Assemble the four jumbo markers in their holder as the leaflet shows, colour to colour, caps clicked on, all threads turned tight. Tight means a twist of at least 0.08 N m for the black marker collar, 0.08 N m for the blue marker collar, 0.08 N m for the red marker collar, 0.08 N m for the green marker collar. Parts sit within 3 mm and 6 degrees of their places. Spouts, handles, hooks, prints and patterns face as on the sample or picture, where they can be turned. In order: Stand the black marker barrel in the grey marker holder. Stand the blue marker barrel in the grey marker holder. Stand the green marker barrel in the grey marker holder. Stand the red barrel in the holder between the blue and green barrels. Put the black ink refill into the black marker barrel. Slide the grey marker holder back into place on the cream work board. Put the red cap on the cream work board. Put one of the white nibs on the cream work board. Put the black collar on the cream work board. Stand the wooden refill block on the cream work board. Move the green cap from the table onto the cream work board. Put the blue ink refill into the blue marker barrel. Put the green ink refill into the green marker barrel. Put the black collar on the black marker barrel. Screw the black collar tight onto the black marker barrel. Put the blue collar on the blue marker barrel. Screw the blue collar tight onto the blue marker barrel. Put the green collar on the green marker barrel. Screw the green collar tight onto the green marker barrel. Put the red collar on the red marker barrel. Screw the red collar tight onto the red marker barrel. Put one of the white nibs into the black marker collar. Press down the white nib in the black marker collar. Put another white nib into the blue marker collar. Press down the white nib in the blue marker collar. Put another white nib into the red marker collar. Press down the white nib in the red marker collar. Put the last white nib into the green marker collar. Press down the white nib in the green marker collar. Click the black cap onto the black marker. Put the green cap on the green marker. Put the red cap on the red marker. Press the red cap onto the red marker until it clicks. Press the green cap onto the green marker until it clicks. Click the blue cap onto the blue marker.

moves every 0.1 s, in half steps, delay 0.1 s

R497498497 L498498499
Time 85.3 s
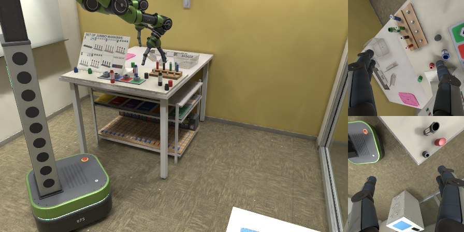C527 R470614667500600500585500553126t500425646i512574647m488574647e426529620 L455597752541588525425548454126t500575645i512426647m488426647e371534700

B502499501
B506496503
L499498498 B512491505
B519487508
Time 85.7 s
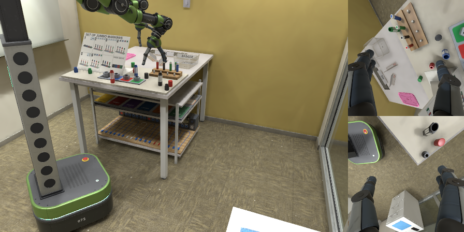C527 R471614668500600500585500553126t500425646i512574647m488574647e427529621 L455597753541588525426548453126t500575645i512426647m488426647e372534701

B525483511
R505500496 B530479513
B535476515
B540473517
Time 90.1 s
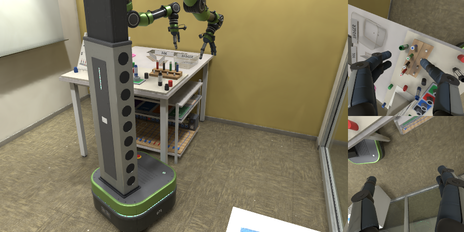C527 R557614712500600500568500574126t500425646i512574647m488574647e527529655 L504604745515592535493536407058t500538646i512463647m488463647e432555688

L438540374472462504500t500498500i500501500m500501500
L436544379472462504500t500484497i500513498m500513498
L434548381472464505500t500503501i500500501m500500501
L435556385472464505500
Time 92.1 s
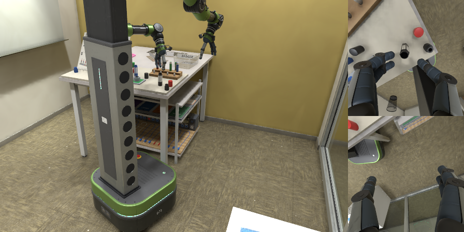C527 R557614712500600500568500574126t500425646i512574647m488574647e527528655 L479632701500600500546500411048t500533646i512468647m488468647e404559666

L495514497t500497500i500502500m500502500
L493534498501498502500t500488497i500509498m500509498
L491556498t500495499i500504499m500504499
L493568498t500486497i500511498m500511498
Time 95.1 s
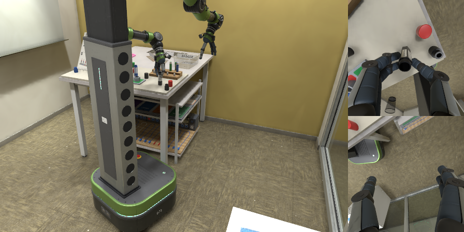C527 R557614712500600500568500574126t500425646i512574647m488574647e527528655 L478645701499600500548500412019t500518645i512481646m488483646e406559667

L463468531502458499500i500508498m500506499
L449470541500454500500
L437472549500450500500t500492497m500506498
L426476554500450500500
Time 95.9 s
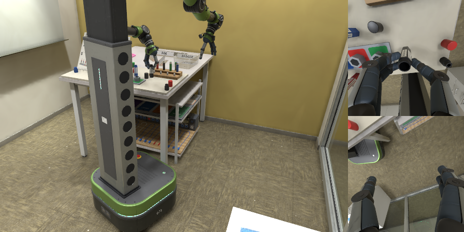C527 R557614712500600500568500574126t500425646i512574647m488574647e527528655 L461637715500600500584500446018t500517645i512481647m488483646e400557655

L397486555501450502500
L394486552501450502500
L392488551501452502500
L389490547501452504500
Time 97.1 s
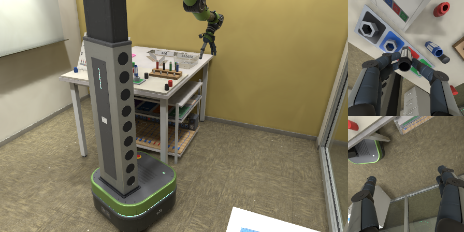C527 R557614712500600500568500574126t500425646i512574647m488574647e527528655 L408632739499600499596501527018t500517645i512481647m488483646e415557654

L396502514501450502500
L401504511501452502500
L408506507501452502500
L420510503499452502500
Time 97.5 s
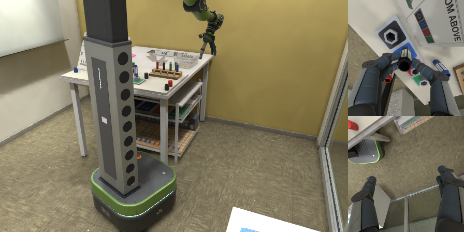C527 R557614712500600500568500574126t500425646i512574647m488574647e527528655 L391633742499600499585502553018t500517645i512481647m488483646e416558659

L434512502499454502500
L454514498499458502500
L472514497501468502500
L486512495501478502500
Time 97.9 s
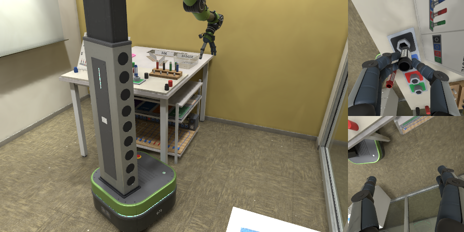C527 R557614712500600500568500574126t500425646i512574647m488574647e527528655 L379635743498600498568503573018t500517645i512481647m488483646e416559662

hold
L498502499
L499500498
hold
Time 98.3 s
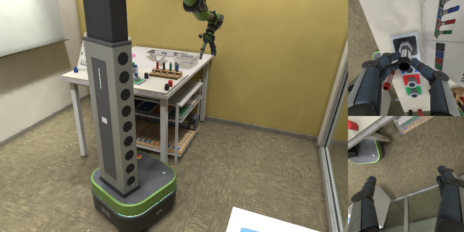C527 R557614712500600500568500574126t500425646i512574647m488574647e527528655 L377637743498600498560503580018t500517645i512481647m488483646e416559662

hold
L501502496502498501500
L502504493502494501500
L502506493
L500508494
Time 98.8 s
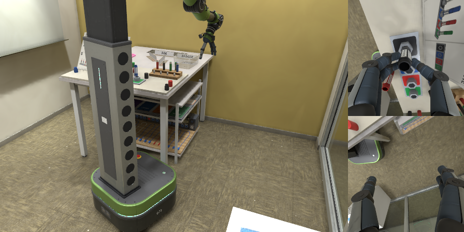C527 R557614712500600500568500574126t500425646i512574647m488574647e527528655 L377637743497600498559503581018t500517645i512481647m488483646e416558662

L501512496
L499516498
L499522498
L499528498
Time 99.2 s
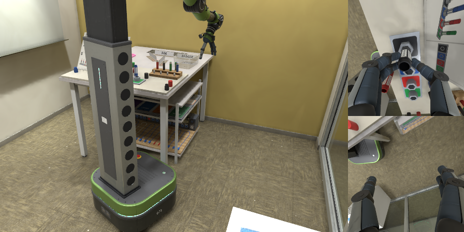C527 R557614712500600500568500574126t500425646i512574647m488574647e527528655 L377640742497600499558503581018t500517645i512481647m488483646e417558661

L499530498
L499528498
L499520498
hold
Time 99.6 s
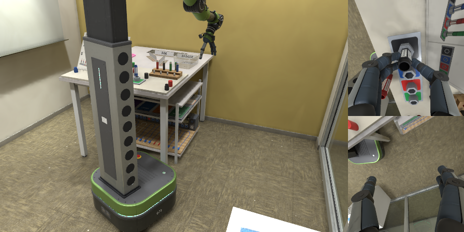C527 R557614712500600500568500574126t500425646i512574647m488574647e527528655 L377644742497600498558503581018t500517645i512481647m488483646e416559663

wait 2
L499498498t500493498i500508498m500506498
L499494498t500498499i500503499m500502499
L499482498t500501500i500499500m500499500
L499466498t500502500i500498500m500498500
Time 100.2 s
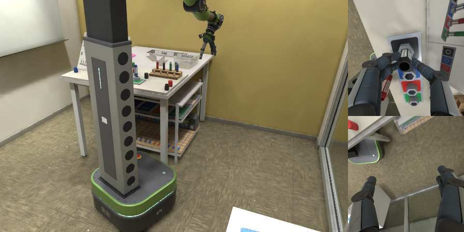C527 R557614712500600500568500574126t500425646i512574647m488574647e527528655 L377645742497600499558503581019t500518645i512481647m488483646e415559663

L501450498500502500500t500503500i500496500m500496500
L508442498500508500500t500504500i500496500m500495500
L537444500502518499500t500512500i500489500m500488500
L569452504501530498500t500512500m500488500
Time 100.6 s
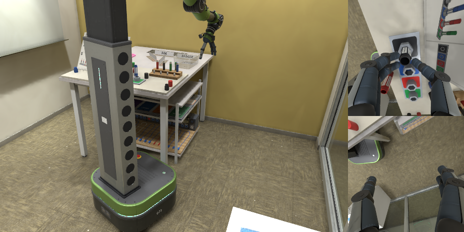C527 R557614712500600500568500574126t500425646i512574647m488574647e527528655 L378639743497600499559503581026t500521645i512477647m488480646e417558661

L604466507501536498500
L622476508499538498500m500495500
L633486509499538498500
L638492510501538498500
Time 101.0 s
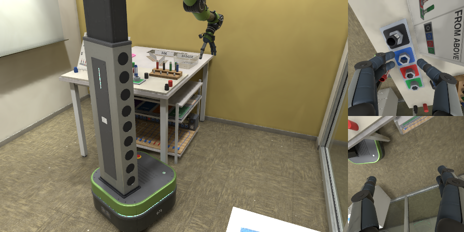C527 R557614712500600500568500574126t500425646i512574647m488574647e527528655 L392632744497600499573502569047t500533645i512468647m488469646e417558656

L639500509501536496500
L638506510501536496500
L629516510501536496500
L617522509501538496500
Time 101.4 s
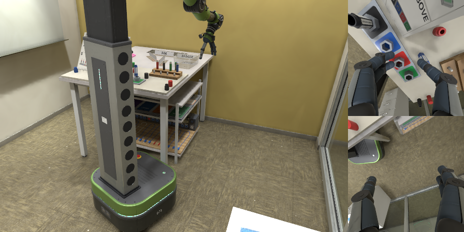C527 R557614712500600500568500574126t500425646i512574647m488574647e527528655 L414632745498600500585502552048t500533645i512468647m488468646e413557652

L587528507501532496500
L555528504501526496500
L525520501
hold
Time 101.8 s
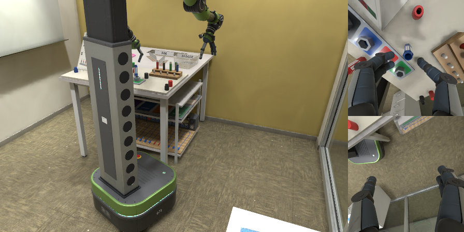C527 R557614712500600500568500574126t500425646i512574647m488574647e527528655 L430636746499600500594501535048t500533645i512468647m488468646e409558656

hold
L499500498
L499500498500500500500
hold
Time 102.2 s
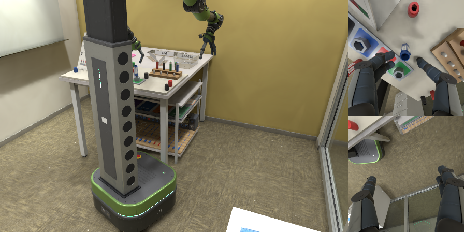C527 R557614712500600500568500574126t500425646i512574647m488574647e527528655 L431637746500600500595500532048t500533645i512468647m488468646e409558657

L499508498t500495500i500506499m500505500
L500524500
L499540498t500495500
L499550498t500495500i500505500m500504500
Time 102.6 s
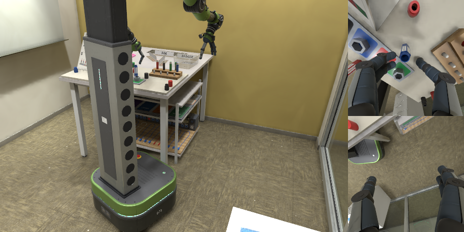C527 R557614712500600500568500574126t500425646i512574647m488574647e527528655 L432640747500600500595500532040t500529645i512472646m488472646e409558658

L499546498t500495500i500504500m500504500
L499536498t500495500i500504500m500504500
L499522498t500495500i500504500m500504500
Lt500495500i500504500m500504500
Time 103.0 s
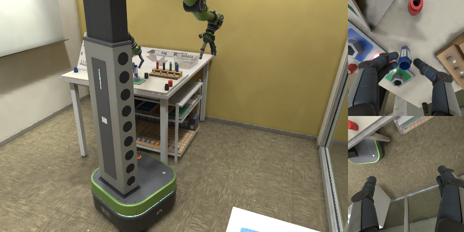C527 R557614712500600500568500574126t500425646i512574647m488574647e527528655 L432647747500600500595500532031t500524645i512477646m488476646e409559661

Lt500495500i500504500m500504500
L499500498t500495500i500504500m500504500
Lt500495500i500504500m500504500
Lt500501500i500499500m500504500
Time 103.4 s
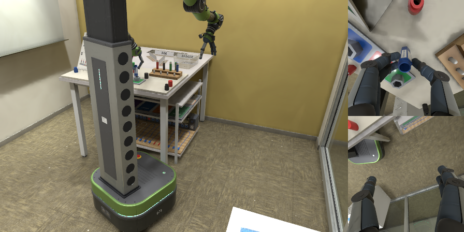C527 R557614712500600500568500574126t500425646i512574647m488574647e527528655 L432648746500600500595500532022t500519646i512480646m488480646e409559661

Lt500501500m500501500
Lt500495498i500503499m500502499
Lt500490496i500507498m500504498
Lt500492498i500505499m500503499
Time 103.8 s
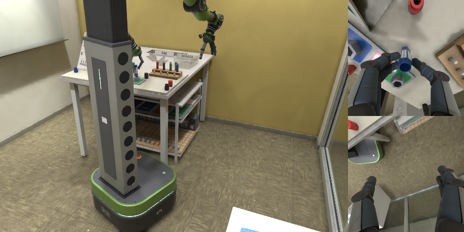C527 R557614712500600500568500574126t500425646i512574647m488574647e527528655 L432648746500600500595500532021t500519645i512480646m488481646e409559661

L499490498500498500500t500493498i500506499m500504499
L499474498500496500500t500493498i500507498m500505499
L486454494500488500500
L467440486501478502500
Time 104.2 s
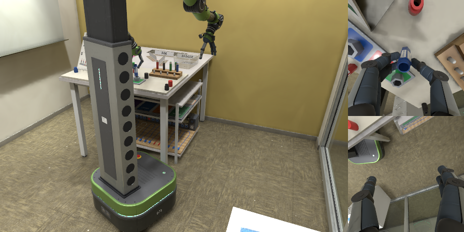C527 R557614712500600500568500574126t500425646i512574647m488574647e527528655 L431646747500600500594500533019t500517645i512480647m488481646e409559660

L437434474499466502500
L409438465499458502500
L391450457499452502500t500492497i500508497m500506498
L380466454499450502500t500491497i500509497m500507498
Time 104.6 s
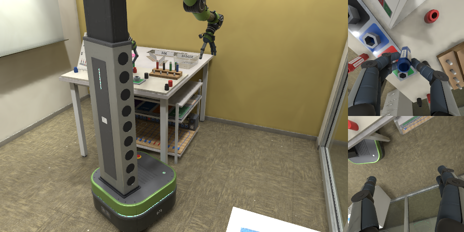C527 R557614712500600500568500574126t500425646i512574647m488574647e527528655 L421636743500600500586501550019t500517645i512480646m488482646e411557652

L382482456499450502500
L394498461499452502500t500490497
L417512469499460502500
L444524478499468502500
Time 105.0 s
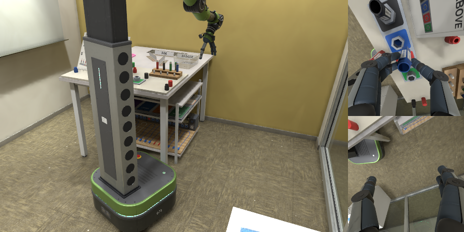C527 R557614712500600500568500574126t500425646i512574647m488574647e527528655 L402633737499600499569501572019t500517645i512480646m488482646e418556646

L469524486499480502500
L486516494499488502500
hold
hold
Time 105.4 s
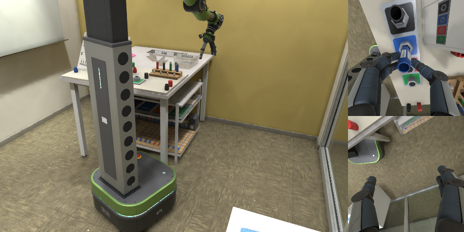C527 R557614712500600500568500574126t500425646i512574647m488574647e527528655 L397636735499600498560503580019t500517645i512480646m488482646e421555646

hold
L499504498
L499508498502502501500
L499510498
L499510498502500499500
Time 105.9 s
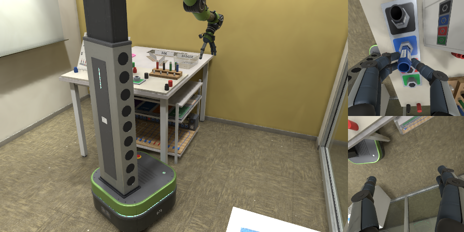C527 R557614712500600500568500574126t500425646i512574647m488574647e527528655 L397637735498600498560503580019t500517645i512480646m488482646e421555646

L501512498
L499516498
L499522498
L499528498
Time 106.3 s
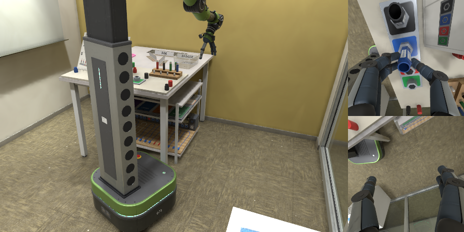C527 R557614712500600500568500574126t500425646i512574647m488574647e527528655 L397639735498600498560502580019t500517645i512480646m488482646e421555647

L499532498
L499530498
L499520498
hold
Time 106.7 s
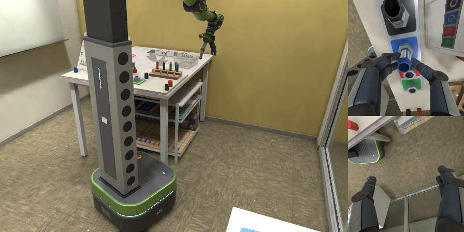C527 R557614712500600500568500574126t500425646i512574647m488574647e527528655 L397644735498600498560502580019t500517645i512480646m488482646e420556648

L499502498
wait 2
Lt500496499i500505499m500504499
L499496498t500501500i500501500m500501500
L498480499t500502500i500498500m500498500
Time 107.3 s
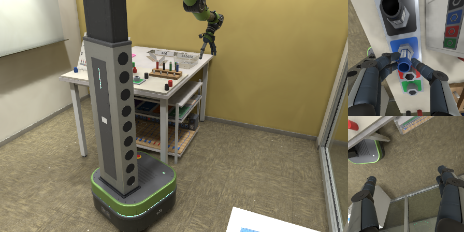C527 R557614712500600500568500574126t500425646i512574647m488574647e527528655 L397646735498600499560502580019t500517645i512480646m488482646e420556649

L498464501t500502500i500497500m500497500
L497446503502506501500t500503500i500496500m500496500
L499436502502516501500t500509500i500492500m500492500
L507430509503542503500t500513500i500489500m500489500
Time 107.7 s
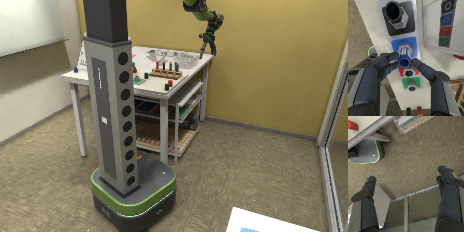C527 R557614712500600500568500574126t500425646i512574647m488574647e527528655 L397640735498600499561502579026t500520646i512477647m488479646e420556647

L517426516505568503500i500492500
L533426528505588505500t500507500
L548428539507596504500m500497500
L566432552510600506500
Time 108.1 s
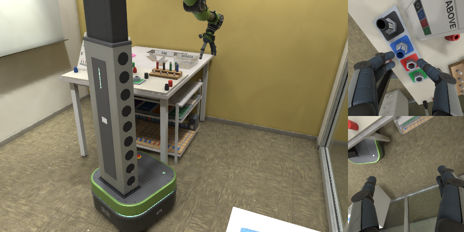C527 R557614712500600500568500574126t500425646i512574647m488574647e527528655 L400628738496600503586502551047t500532646i512468647m488469647e419556648

L581438561512600507500
L594442570514598506500
L603446573516594506500
L610450576518590505500
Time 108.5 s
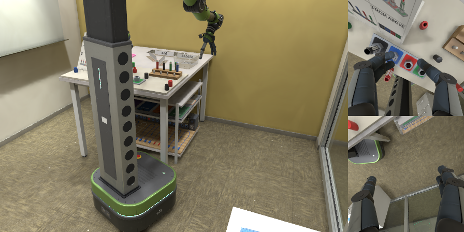C527 R557614712500600500568500574126t500425646i512574647m488574647e527528655 L413618749496599513600505498048t500533646i512468647m488468647e413558655

L616456574518586505500
L619460571520582505500
L622464568521580507500
L627466561521582507500
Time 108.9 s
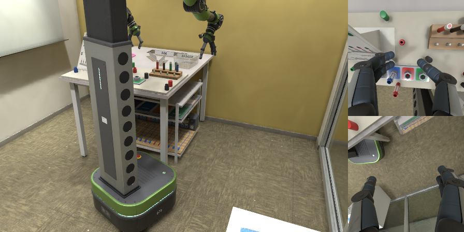C527 R557614712500600500568500574126t500425646i512574647m488574647e527528655 L433611761501597524587511452048t500533646i512468647m488468647e410559668

L629468556521584509500
L632470551520588511500
L632472549522592513500
L630474551525594516500
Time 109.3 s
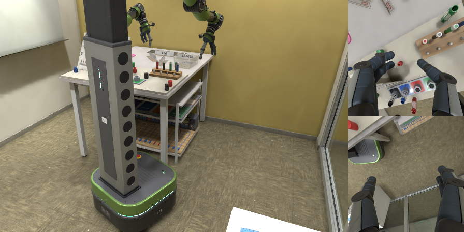C527 R557614712500600500568500574126t500425646i512574647m488574647e527529655 L454606771509594533554523419048t500533646i512468647m488468647e413558682

L628476552530594517500
L622476551532592518500
L614478545532594520500
L604480538529594523500
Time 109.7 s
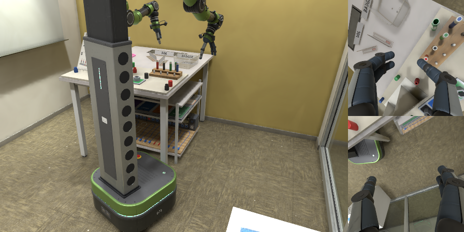C527 R557614712500600500568500574126t500425646i512574647m488574647e527529655 L475602780520589540503541409048t500533646i512468647m488468647e422555695

L595482530526594528500
L586482520523594531500
L578484512518594535500
L569486504512594536500
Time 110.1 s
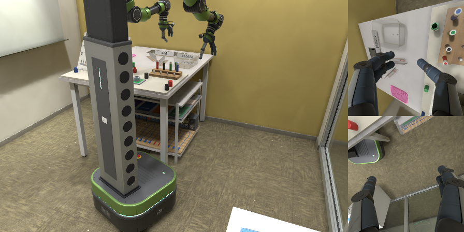C527 R557614712500600500568500574126t500425646i512574647m488574647e527529655 L491600785529587540451550428048t500533646i512468647m488468647e433550704

L561486496507594540500
L554486485503594541500
L547486477498592544500
L540486466492590546500
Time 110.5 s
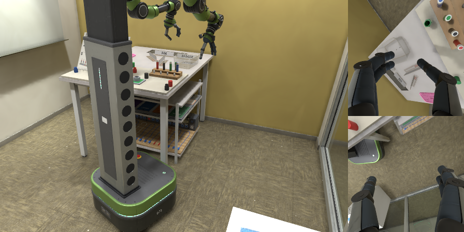C527 R557614712500600500568500574126t500425646i512574647m488574647e527529655 L502598784528592529413536468048t500533646i512468647m488468647e443545708

L533486462487590545500
L529488461487592543500
L525490464488592539500
L518496468490592532500
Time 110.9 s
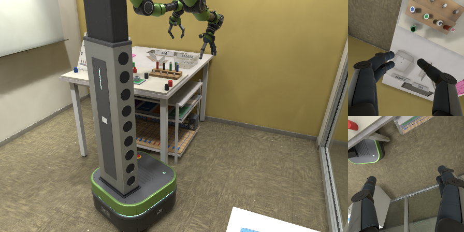C527 R558614712500600500568500574126t500425646i512574647m488574647e527529655 L507596778514598512402512516048t500533646i512468647m488468647e452540710

L509500473492586523500
L495504472490562517500
L481506470490532515500
L481504476
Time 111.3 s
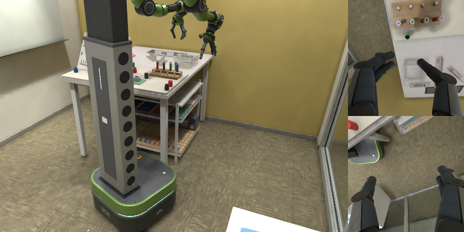C527 R558614712500600500568500574126t500425646i512574647m488574647e527529655 L508597773503600503417501556048t500533646i512468647m488468647e454540707

L488502485495502505500
hold
hold
hold
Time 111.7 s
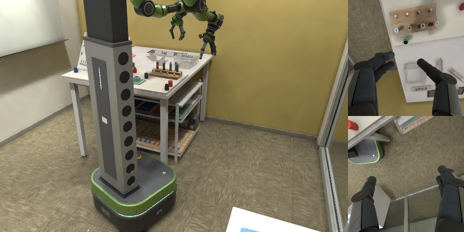C527 R557614712500600500568500574126t500425646i512574647m488574647e527529655 L506597771500600500419500558048t500533646i512468647m488468647e453541706

hold
R497504497e504500505 L498504499e504502505
R497516497e504510505 L498516499e504514505
R497530497e504526505 L498532499e504530505
R499544496e504536507 L499546498e504542505
R499558498e508536512 L499560498e505548505
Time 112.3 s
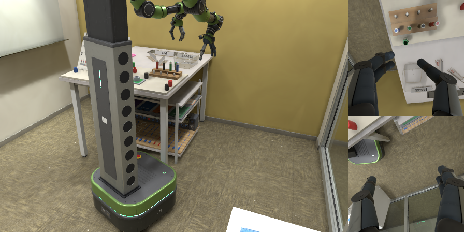C527 R557617712500600500568500574126t500425646i512574647m488574647e527531655 L506600771500600500419500558048t500533646i512468647m488468647e453543706

R499564498e510536514 L499564498e505550503
R499562498e508540512 L499562496e503552503
R499556496e504546507 L497556497e503552503
R497552497e504548505 L497554497e503552503
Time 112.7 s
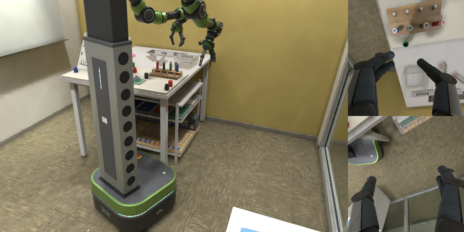C527 R558627712500600500568500574126t500425646i512574647m488574647e528538656 L506610771500600500419500558048t500533646i512468647m488468647e454552706

R496552495e504548505 L498552499e504550505
R497548497e503548503 L499550498e505550505
R499550496e503548503 L499550498e505550505
R499552496e504548505 L499552498e505550503
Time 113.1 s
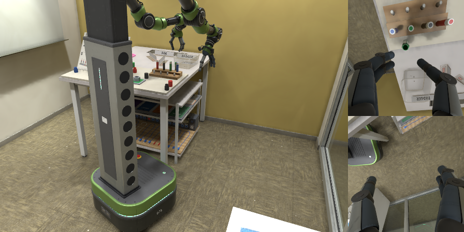C527 R557636712500600500568500574126t500425646i512574647m488574647e528548656 L506619771500600500419500558048t500533646i512468647m488468647e453561706

R499552496e504548505 L498552499e503550503
R497550497e504548505 L498552499e503550503
R497548497e504546505 L498552499e503550503
R497548497e504546505 L499550498e503548503
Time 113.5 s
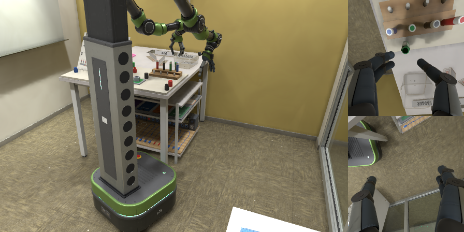C527 R558645712500600500568500574126t500425646i512574647m488574647e528557656 L506628771500600500419500558048t500533646i512468647m488468647e453570706

R499546498e503548503 L499546498e503548503
R499536498e499556498 L499536498e503550503
R499522496e499540498 L499524498
hold
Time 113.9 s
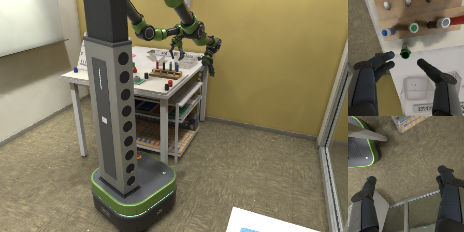C527 R558653712500600500568500574126t500425646i512574647m488574647e527566655 L506636771500600500419500558048t500533646i512468647m488468647e453578706

hold
hold
R497500497
hold
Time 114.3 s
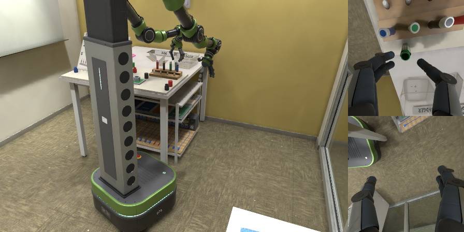C527 R558654712500600500568500574126t500425646i512574647m488574647e527569655 L506637771500600500419500558048t500533646i512468647m488468647e454581706

hold
L497516497t500495500i500505500m500505500
L497532497500498500500
L497546497t500495500i500505500m500505500
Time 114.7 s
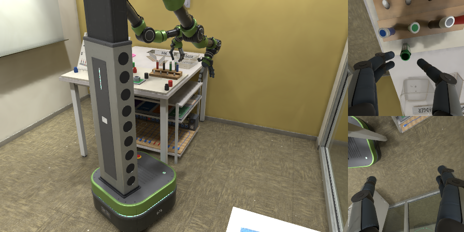C527 R557654712500600500568500574126t500425646i512574647m488574647e527569655 L506638771500600500419500558047t500532646i512468647m488469647e454581706

L498550499t500495500i500505500m500505500
L498542499t500495500i500505500m500505500
L498530499t500495500i500505500m500505500
Lt500495500i500505500m500505500
